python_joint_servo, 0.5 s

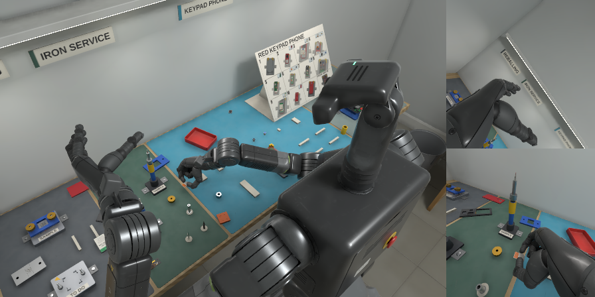R joints 41 5 -52 95 18 -72 61, 487 113 840, -4 43 -90, 100 10 0, 3, tips 17 33 106, 18 59 108, 6 43 69, -10 41 61, -21 40 55. L joints 20 55 47 141 68 -74 113, 361 340 1299, 70 -71 7, -72 -70 0, 96, tips 15 12 123, 21 -106 124, 4 -106 125, -13 -107 122, -28 -104 102. Torso joints 276. Base. Camera -148 469 1743, 54 -45 -71, -63 -78 1
right.servo_j([0.717, 0.087, -0.907, 1.663, 0.314, -1.261, 1.073])
right.gripper.move(0.003)
right.move_thumb(0.017, 0.033, 0.106)
right.move_index(0.018, 0.059, 0.108)
right.move_middle(0.006, 0.043, 0.069)
right.move_ring(-0.010, 0.041, 0.061)
right.move_little(-0.021, 0.040, 0.055)
left.servo_j([0.348, 0.964, 0.820, 2.461, 1.190, -1.289, 1.975])
left.gripper.move(0.096)
left.move_thumb(0.015, 0.012, 0.123)
left.move_index(0.021, -0.106, 0.124)
left.move_middle(0.004, -0.106, 0.125)
left.move_ring(-0.013, -0.107, 0.122)
left.move_little(-0.028, -0.104, 0.102)
torso.move(0.276)
base.move(0.000, 0.000, 0.000)

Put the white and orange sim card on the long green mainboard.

right.servo_j([0.696, 0.249, -0.829, 1.926, 0.337, -1.284, 1.119])
right.gripper.move(0.000)
right.move_thumb(0.017, 0.034, 0.105)
right.move_index(0.018, 0.056, 0.107)
left.servo_j([0.350, 0.967, 0.819, 2.462, 1.190, -1.290, 1.978])
